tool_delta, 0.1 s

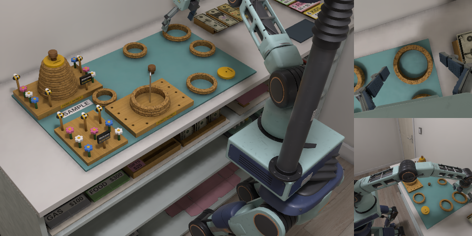R 51 965 1667, -22 94 24, 74 0 68, 138. Base. Camera 1021, 3 67 74, 100 -5 0

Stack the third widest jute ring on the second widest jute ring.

R498498504 B500500500
